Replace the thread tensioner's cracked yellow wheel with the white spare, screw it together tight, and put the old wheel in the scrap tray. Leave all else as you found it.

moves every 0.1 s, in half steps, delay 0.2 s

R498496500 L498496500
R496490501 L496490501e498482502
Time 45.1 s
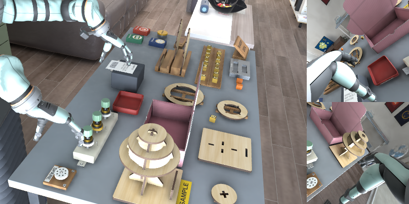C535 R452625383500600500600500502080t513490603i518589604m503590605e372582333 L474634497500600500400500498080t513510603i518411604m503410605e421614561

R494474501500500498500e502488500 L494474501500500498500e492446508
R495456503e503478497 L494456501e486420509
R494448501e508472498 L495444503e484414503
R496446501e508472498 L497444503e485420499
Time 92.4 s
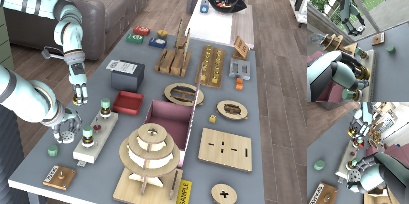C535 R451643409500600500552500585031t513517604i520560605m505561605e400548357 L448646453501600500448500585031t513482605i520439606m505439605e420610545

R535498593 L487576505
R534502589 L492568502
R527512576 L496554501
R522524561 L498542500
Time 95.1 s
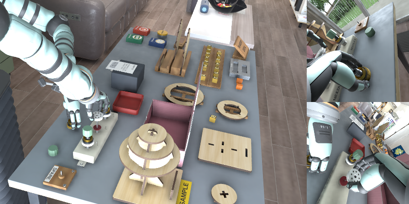C535 R465653443500600500552500585031t513518604i520561605m505562605e421556386 L443674456500600500447500585036t513486605i520436605m505436605e411627547

hold
Lt500496500i500503500m500503500
Lt500494500i500505500m500505500
R498498500 Li500505500m500505500
Lt499500500i500505500m500505500
Lt500497500i499502500m500501500
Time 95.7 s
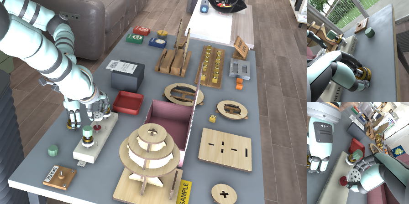C535 R465653443500600500552500585031t513518604i520561605m505562605e421556386 L443674456500600500448500585034t513484605i520437605m505437605e411626547

Lt500490498i499504499m500503499
Lt501483496i499506498m500505498
Lt501487497i499504499m500504498
Lt501494499i500502499m500502499
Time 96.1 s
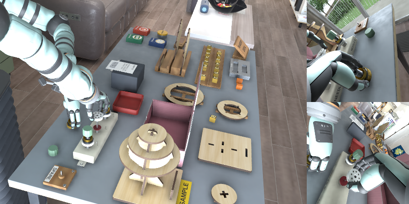C535 R465653443500600500552500585031t513518604i520561605m505562605e421556386 L443674456500600500448500585031t513484605i520439606m505440605e412626547

L498498500i500503500
L498496500m500503499
L498490500t501493499i499506499m500505499
L498486500t501491499i499507499m500506499
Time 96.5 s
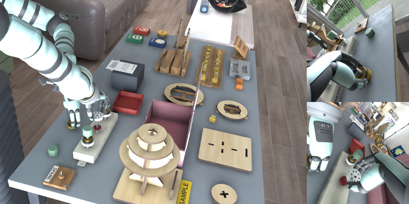C535 R465653443500600500552500585031t513518604i520561605m505562605e421556386 L443673456500600500448500585027t513479604i520439605m505440605e412626547

L498482500t501489498m500506499
L498482500t501487497i499507499m500506499
L498488500t501486496i499508498m500507498
Lt501485496m500508498
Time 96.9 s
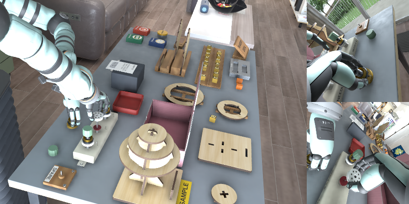C535 R465653443500600500552500585031t513518604i520561605m505562605e421556386 L443671456500600500448500585026t513480604i520441605m505441605e412625548

Lt501484496i499509498m500508497
hold
R498500500
R498520500
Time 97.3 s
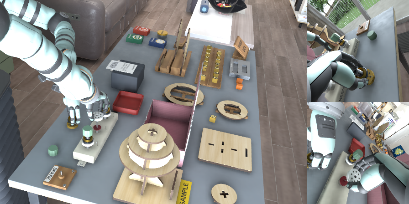C535 R465653443500600500552500585031t513518604i520561605m505562605e421556386 L443670456500600500448500585025t513480604i521441605m505442605e413624548

R496540501 L498496498
R496544501
R498536500t500512498i499494499m500495499
R498520500500498500500t500504500i500498500m500498500
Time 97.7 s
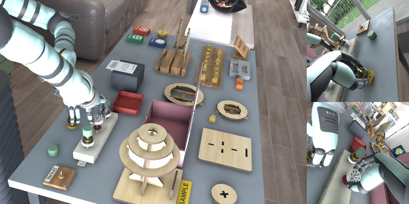C535 R465658443500600500552500585031t513518604i520561605m505562605e423560386 L443670456500600500448500585025t513480604i521442605m505442605e413624548

R496504501500496500500t500499500i500501500m500501500
R496496501500494498500t500499500i500501500m500501500
R498496498500494498500t500499500i500502500m500502500
R500496500500496500500t500498500i500502500m500502500
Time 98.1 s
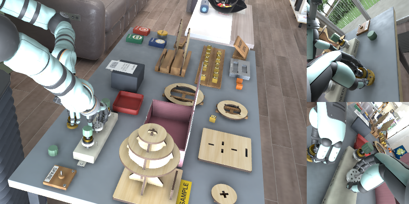C535 R465664443499600500551500586033t512516605i520561606m505562605e424564386 L443670456500600500448500585025t513480604i521442605m505442605e413624548

R498494500500496500500t500494500i500507500m500506500
R498474500m500506500
R498450500t500499500i500502500m500501500
R496430499500498500500t501500500i499500500m500499500
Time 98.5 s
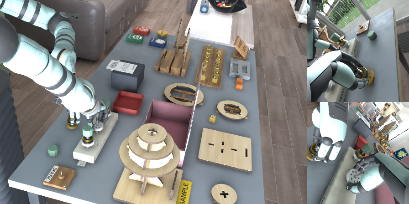C535 R465663443500600500548500588039t512514605i520565606m505565605e424565385 L443670456500600500448500585025t513480604i521442605m505442605e413624548

R489420496m500499500
R465432479500492500500
R440452462500484500500
R427474448500480502500
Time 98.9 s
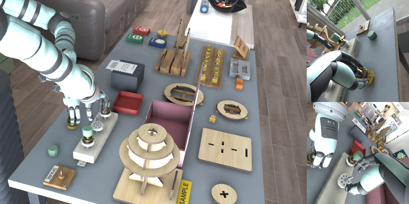C535 R465650443500600500547500588043t513511605i520568606m505567605e420554384 L443670456500600500448500585025t513480604i521442605m505442605e413624548

R422492443500480502500 L498494498
R419504446500480502500t499500500 L498478500
R421516448498480502500 L498458502
R433540457498480500500 L500442502
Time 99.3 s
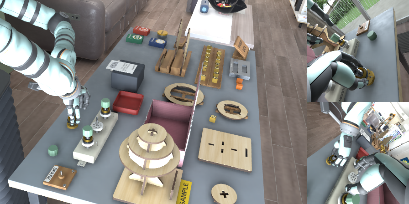C535 R450644433501600500535499594044t513511605i520568606m505568605e411548371 L443670456500600500448500585025t513480604i521442605m505442605e413624548

R450564468498480500500 L502430500
R471574482500482502500e517570474 L509420494
R486572493500484502500e520570481 L518420490t502483496m500507498
R493560497500490500500 L538434479
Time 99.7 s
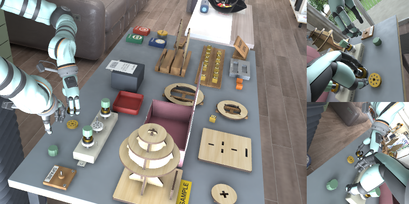C535 R436652423501600500520500598044t512511605i520568606m505568605e407554360 L443658456500600500448500585025t513480604i521442605m505442605e416617548

R496544501500494500500 L557454469
R496522501 L566478463
R498504500 L568496463
L556512467
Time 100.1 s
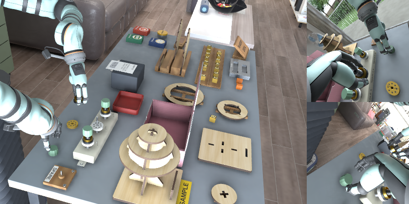C535 R435666422500600500512500599044t512511605i520568606m505568605e411567358 L452645451499600500448499585025t513479605i521441605m505442605e422608542

L542526476
L524530489
L508528498
L500518502
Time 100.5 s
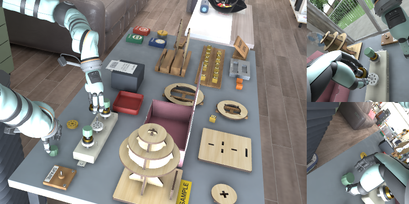C535 R435667422500600500511500599044t512511605i520568606m505568605e411568358 L464647444499600500448499585025t513479605i521441605m505442605e424608531

hold
hold
hold
hold
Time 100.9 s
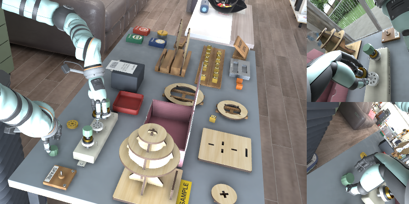C535 R435667422500600500511500599044t512511605i520568606m505568605e411568358 L466652443500600500448500585025t513479605i521441605m505442605e423610530

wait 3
R497510505 L497500503
R497524505t500502500i500498500m500498500 L497504503
R497528503t501505500 L498506502
R497522503t500502500 L498506502
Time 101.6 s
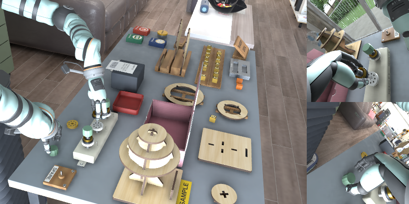C535 R434669422500600500511500599044t512511605i520568606m505568605e411569358 L466652443500600500448500585025t513479605i521441605m505442605e423611530

R497512503 L497504503
Rt500499500
hold
hold
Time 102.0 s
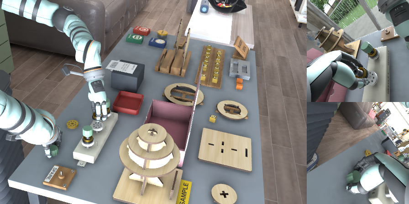C535 R434674422499600500511500599039t513514605i520566606m505566605e413573359 L466654443500600500448500585025t513479605i521441605m505442605e423612530

L498502502
L498506500
hold
L498498502
hold
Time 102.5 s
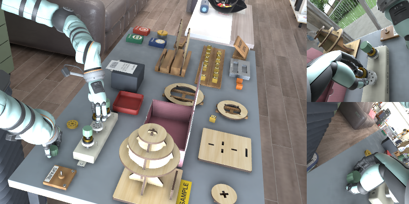C535 R434674422500600500511500599040t513513605i520566606m505566605e413573359 L466655443500600500448500585025t513479605i521441605m505442605e423612530

hold
R498496500500498498500t500503500i500497500m500497500 L497510503
R498496500500496498500t500505500i500494500m500495500 L498524502
R498496502500494500500t500505500 L498528500
R498498502500494500500t500505500i500494500m500495500 L496524501t501488497i498507498m500505498
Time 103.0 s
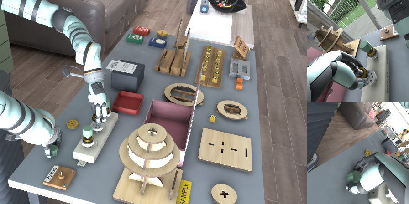C535 R434674422500600500511500599039t513514605i520565606m505565605e413573359 L466656444500600500448500585025t513479605i521441605m505442605e422613530

R497498503500496500500t500504500i500494500m500495500 L496514501500498500500t500496499i499502499m500502499
R497496503500496500500t500504500i500494500m500495500 L498502502500496500500t500501500i500499500m500499500
R498496502498494500500t500505500i500494500m500495500 L498500502500496500500t500501500i501498500m500498501
R498498500498494500500t500501500i500498500m501500500 L498500502500494500500t500501500i500498500m500497501
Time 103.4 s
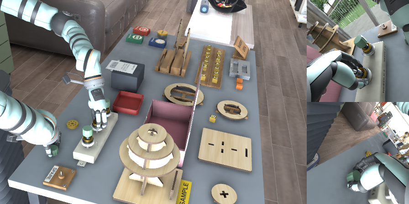C535 R434674422500600500507500600026t513519605i520558606m505559605e413574358 L466661443500600500447500585026t513480605i520441605m505442604e421616529

R498498500500494500500t500507498i500496499m500498499 L498500502500494500500t500501500i500497500m500496501
R500492502500494500500t501513496i499494498m500496498 L498496502500496500500t500505500i500495500m500493501
R498470502500488500500t502517495i499492497m499493497 L498476502t500510499i500493500m500488501
R498444502500480500500t502515496 L497448503500498500500t500508500m500488501
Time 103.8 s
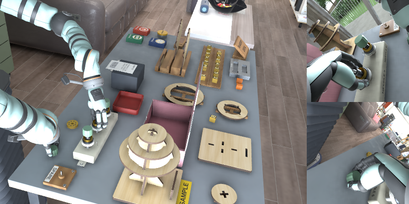C535 R434674422500600500502500600024t513520605i520555606m506557605e413574359 L466661443500600500444500583030t513482605i521439605m505441604e421616529

R498420502500468500500t501515496i499491497m500493497 L492426510t500504500m500496500
R501404504500456500500m500493498 L487420525i499498500
R514400515500448500500 L475440555500502500500t500502500i499496500m500499500
R532406526498446500500 L467466581500504500500
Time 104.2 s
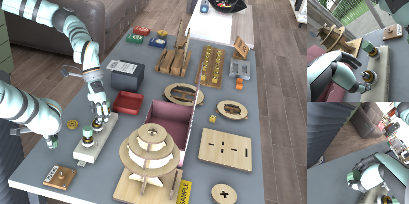C535 R435663422500600500487500599021t513521604i520555605m505556605e411567358 L466652444500600500443500582047t513491605i521432605m505429605e423611531

R558434541498444500500 L462486596500504500500
R578462555500444500500 L460496599500504502500
R585484561500446500500 L462498598500504502500
R583496560500448500500 L459498595500504502500
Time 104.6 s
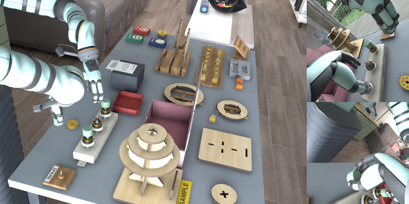C535 R442645427500600500449500586021t513521604i520555605m505556605e414561366 L459644459501600500444501583051t513492605i520429605m505428605e420607548

R573508552500452500500 L460496589500504502500
R558518541500460498500 L464494580
R532528526500474498500 L471486562502502502500
R513532512500486498500 L478480542
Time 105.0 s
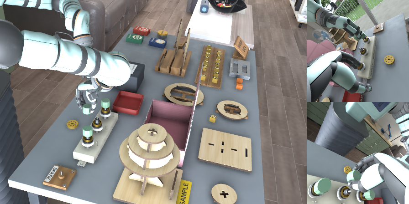C535 R461644440499600500419499559021t513521604i520555605m505556605e427570391 L451644480500600499447501584051t513493605i520428605m505428605e409606567

R504522501 L490484521500502500500
R499508496
L498498498
hold
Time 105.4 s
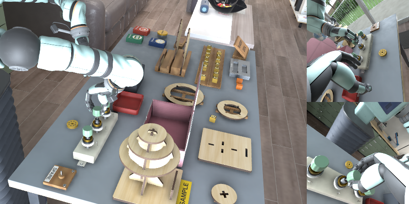C535 R466649444499600500412499548021t513521604i520555605m505556605e429579402 L447641490500600500448501585051t513493605i520428605m505428605e403602576

hold
Rt502516496
R495496497
L499496496
hold
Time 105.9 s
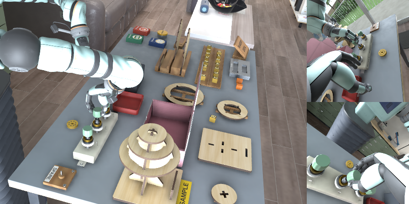C535 R466650444500600500412500548021t513521604i520555605m505556605e429579402 L447641490500600500448500585051t513493605i520428605m505428605e403602576

L498498498
hold
hold
R495502497t503518495i498490497m500492497
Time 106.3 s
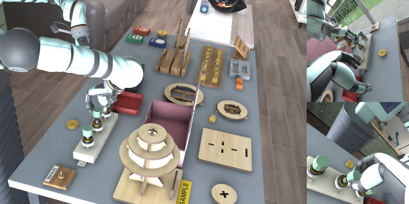C535 R466650443500600500412500548021t513521604i520555605m505556605e429578402 L447641490500600500448500585051t513493605i520428605m505428605e403602576

R495506497t503519494i498489497m500491497
R498506498
R498504498
R498506498t501519494
R496506499500504500500
